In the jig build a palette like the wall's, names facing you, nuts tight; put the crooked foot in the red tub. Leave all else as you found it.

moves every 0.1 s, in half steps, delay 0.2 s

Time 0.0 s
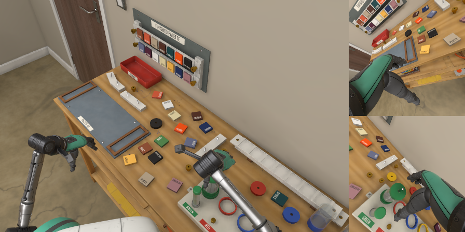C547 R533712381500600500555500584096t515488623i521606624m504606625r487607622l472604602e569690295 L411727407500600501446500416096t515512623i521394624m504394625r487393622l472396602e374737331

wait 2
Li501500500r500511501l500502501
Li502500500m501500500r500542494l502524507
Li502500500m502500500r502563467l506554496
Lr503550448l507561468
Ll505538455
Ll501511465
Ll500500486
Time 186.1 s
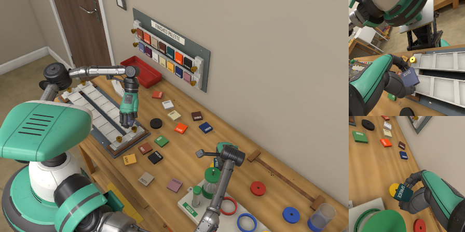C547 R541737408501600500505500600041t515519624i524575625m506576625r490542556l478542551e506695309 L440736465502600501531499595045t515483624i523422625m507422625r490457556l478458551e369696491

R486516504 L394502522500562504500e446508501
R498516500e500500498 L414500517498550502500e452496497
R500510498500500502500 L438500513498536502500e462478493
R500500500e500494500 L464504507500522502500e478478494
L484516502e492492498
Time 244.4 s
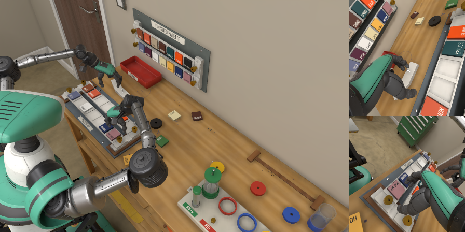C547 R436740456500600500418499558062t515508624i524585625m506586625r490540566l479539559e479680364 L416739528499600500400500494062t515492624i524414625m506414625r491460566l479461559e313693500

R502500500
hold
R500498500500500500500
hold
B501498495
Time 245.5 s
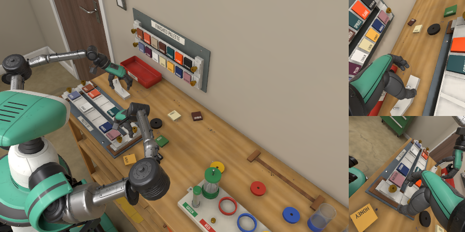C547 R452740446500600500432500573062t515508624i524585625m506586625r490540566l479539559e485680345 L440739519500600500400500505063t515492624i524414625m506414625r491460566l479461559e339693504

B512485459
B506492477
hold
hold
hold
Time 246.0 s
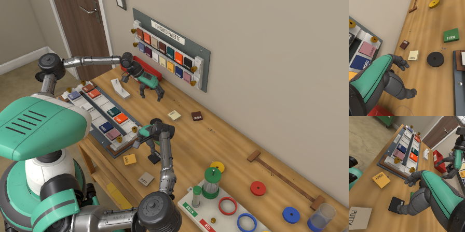C547 R472740429499600501443499582062t515508624i524585625m506586625r490540566l479539559e488680328 L471739503499600501402499520063t515492624i524414625m506414625r491460566l479461559e364693504

hold
hold
R502500498500510500500 L516504492500510500500
R502498500500524500500 L532508485500522500500
R506498500500538500500 L552516477500536500500
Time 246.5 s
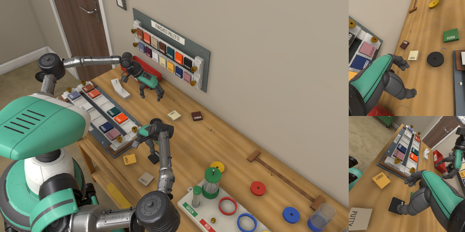C547 R471740430499600500444499583062t515508624i524585625m506586625r490540566l479539559e488679328 L470739504500600500402500520063t515492624i524414625m506414625r491460566l479461559e364693504

R510500498500548500500e476454484 L568520469500546500500
R512500498500560500500 L579524465500552500500
R512500498500568500500e458432495 L581524463500554498500
R512500498498574500500e458438503 L573524465500552498500
R512500498498574500500e462448511 L562520471500544498500
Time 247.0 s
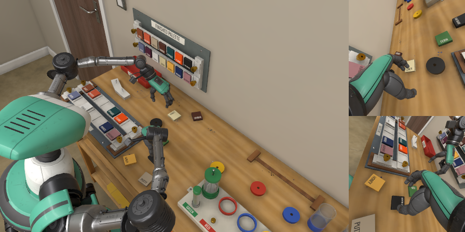C547 R473740429499600501481499598062t515508624i524585625m506586625r490540566l479539559e481667325 L486744497499600500416499554063t515492624i524414625m506414625r491460566l479461559e388693502

R512498500500574498500e470460516 L546512479500530498500
R512500500500574498500e486480520 L530508486500520500500
R510500500500574500500e502500524
R512504500500572500500e516516530 L504500498
R510522500500560500500e527530536
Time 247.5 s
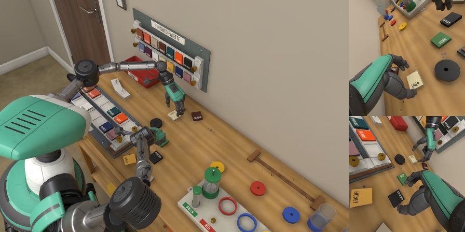C547 R476740429500600500544500590062t515508624i524585625m506586625r490540566l479539559e476660329 L498748491499600500436500577063t515492624i524414625m506414625r491460566l479461559e405697496

R508538500500546500500e523528540
R504544500500526500500e515520534
R500536500500512500500
R498520500
R498508498
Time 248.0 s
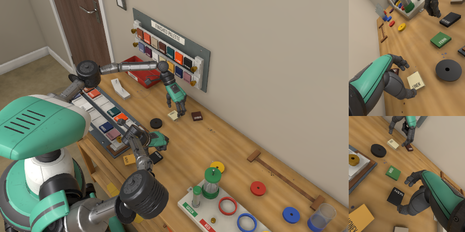C547 R479747429500600500576500565062t515508624i524585625m506586625r490540566l479539559e481665337 L499748491499600500436500577063t515492624i524414625m506414625r491460566l479461559e405697496

hold
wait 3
L498500500
hold
hold
hold
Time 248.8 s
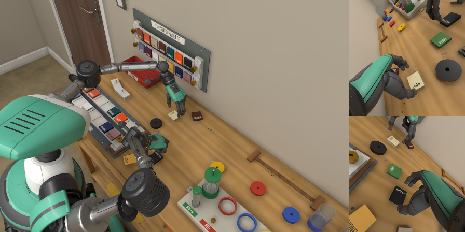C547 R478749429500600500577500564062t515508624i524585625m506586625r490540566l479539559e481665337 L498748491499600500436500577063t515492624i524414625m506414625r491460566l479461559e404697496

R498520502500498498500 L498520502500502498500
R498538504 L496542502
R498546504 L498548504
R500534504 L500538502
R498518500 L500520500
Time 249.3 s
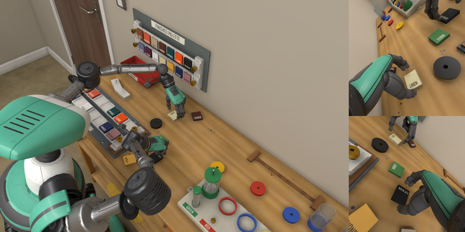C547 R478755429500600500576500565062t515508624i524585625m506586625r490540566l479539559e482668340 L498755491500600500437500577063t515492624i524414625m506414625r491460566l479461559e404700496

R498506498
hold
Rt500503500i500497500m500497500 Lt500497500i500503500m500503500
Rt500508500i500491500m500492500 L500500500t500492500i500509500m500508500
R500500500t500501500i500499500m500499500 Lt500499500i500504500m500505500
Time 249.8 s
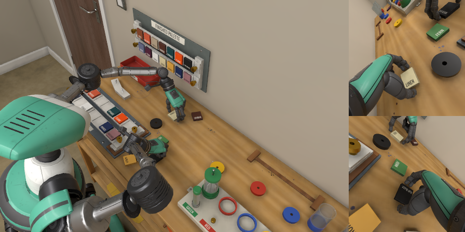C547 R478758430501600500576499565061t515509624i524585625m506585625r490540566l479539559e483669342 L498757491500600500437500577062t515491624i524415625m506415625r491460566l479461559e404701496

Rt500511499i500495500m500495499r500500499l500500499 Lt500490499i499505500m500504500r500500499
Rt500501500i500498500m500498500r500501500l500499500 Lt501476496i499510499m500510498r500500497l500499498
Rt500504500i500495500m500495500r500501500 Lt503463490i499518497m499517496l500500497
Rt500506500m500498500 Lt503465489i499520496m499518495r500500497
Rt502523496i499491499m500492498r500500498l500501498 Lt503465489i498521496m499520495r500500497l501500498
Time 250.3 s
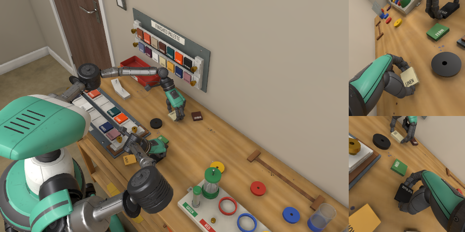C547 R478758430501600500576499565049t515515624i524579625m506579625r490541566l479539559e483669342 L498758491500600500437500577045t515482624i524421625m506421625r491460564l479461557e404701496

Rt503536490i499484497m500486496r500500497l501500497 Lt503467490m500519495l501499498
Rt503537488i498482496m500484495r500500497l501501497 Lt503470492i498518497m500517496r500500497l501499498
Rt503535489i498481496m499482495r500500497l501501497 L500500500t502474493i499514497m500513496l500500498
Rt503532491i498482497m499483496r500500497 Lt502478495i499512498m499511497r499500497l500500498
Rt503528492i499484497m499485496r500500497l500500498 Lt501482497i500510499m500509498l500500498
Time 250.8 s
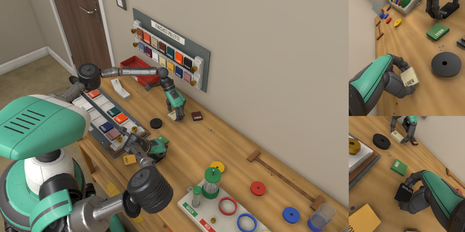C547 R478758430500600500576500565045t515519624i523578625m506579625r490541562l479540556e483669342 L498758491500600500437500577045t515482624i523422625m506422625r491460560l479460554e404701496

Rt502524494i499486498m500488497r500500497l500500498 Lt501484497i500508499m500508498r500499498l500499498
Rt502521495i499488498m500490497l500500498 Lt501485498m500507499
Rt501518496i499490498m500491498r500501497l500501498 Li499508499r500499499l500499499
Rt501517497i499490499m500492499 Lt501481497i499510499m499508498r499499499
Rt501517497i500491499l500501499 Lt502479496m499510498l500499499
Rt501520496i500490499m500491498r500501499l500501499 Li499511498r500499499
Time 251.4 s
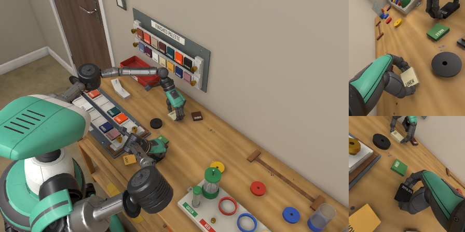C547 R478758430501600500576499565046t515517624i523578625m506578625r490541558l479541552e483669342 L498758491500600500437500577046t515484625i524423625m506422625r490459557l479459551e404701496

Rt501522495i499489498m500490497 Lr500498499
Ri499488498r499501499
Rt502523495m500489497r499501499
Rt502524494i499488498
hold
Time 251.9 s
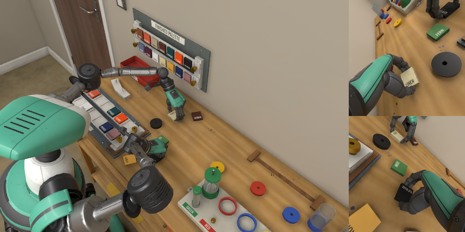C547 R478758430501600500576499565046t515517624i524578625m506578625r490542556l478542551e483669342 L498758491500600500437500577046t515483625i524423625m506423625r490457556l478458551e404701496

hold
R500478498500496500500e492486488 L498478496e496484500
R500456496500488500500 L494458490500496500500e486472504
R504448486500470498500 L481444466500484498500e458464517
R508456476500452500500t502523495 L469446442500472500500e438458521
R513460468500438500500 L461448427500464500500e430450519
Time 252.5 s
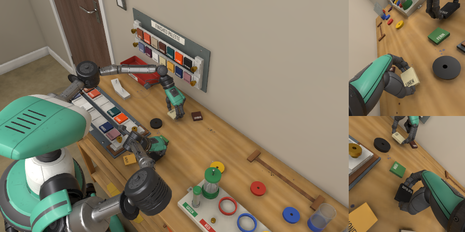C547 R478751429501600500569499572045t515517624i524578625m507578625r490543556l478542551e482667336 L497751489501600500433500575046t515484625i524423625m506423625r490457556l478458551e401697498

R515462466500430502500 L459450423498462500500
R515460466500426500500e511552412 L461456427498466500500
R515458468500426500500t503522496e517570424 L467460437498470500500
R515462468500428500500 L475470452498476502500
R515464468500432500500 L481480466498482502500
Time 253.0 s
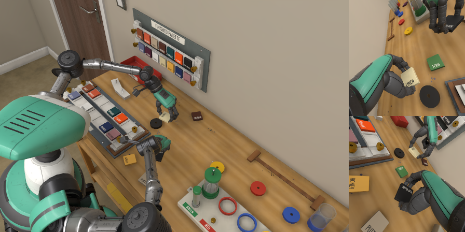C547 R482741420501600500517500599046t515517624i524578625m507578625r490543556l478542551e483676313 L487739471501600500414501551046t515484625i524423625m506423625r490457556l478458551e385686500

R512468474500440500500 L490498482
R508474480500452500500 L496514494
R506482486498466500500 L500516500
R504490490498478500500
R502496494
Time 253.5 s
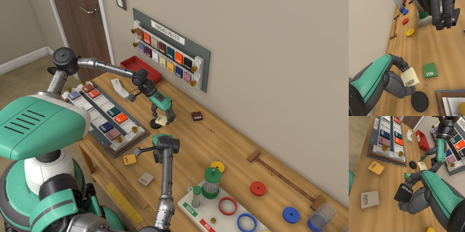C547 R485734414500600500471500596046t516517624i524578625m507578625r490543556l478542551e486686308 L485739466500600500410500544046t515484625i524423625m506423625r490457556l478458551e383684500

R500498498500496500500
hold
hold
hold
B500500505
B500501515
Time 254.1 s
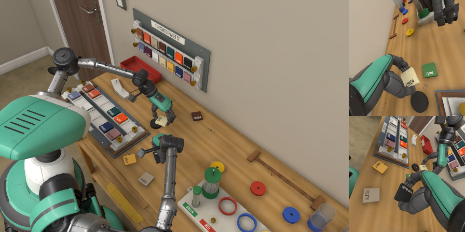C547 R485734413500600500466500594046t516517624i524578625m507578625r490543556l478542551e486686309 L485739466500600499410500544046t515484625i524423625m506423625r490457556l478458551e383684500

B500501529
L498500502500498500500 B499500541
Rt501523495m499490498 B499500551
B500500560
B500501568
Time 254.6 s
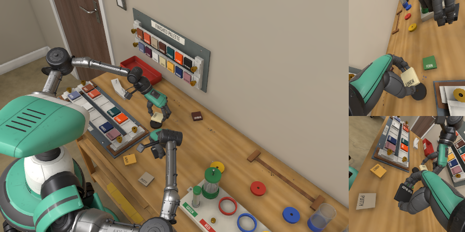C547 R481734423500600500457500590046t516517624i524578625m507578625r490543556l478542551e492686321 L476739476500600499406500535046t515484625i524423625m506423625r490457556l478458551e369684500

B500501575
B500501580
B500500582
R500498498 B499500582
B499501581
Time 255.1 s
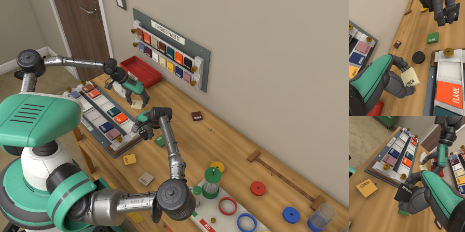C547 R465734448500600500436500577046t515517624i524578625m506578625r490543556l478542551e502686354 L446739498500600500401500510046t515484625i524423625m506423625r490457556l478458551e336684494

B500501578
B500501572
B500500564
B500500555
B500500545
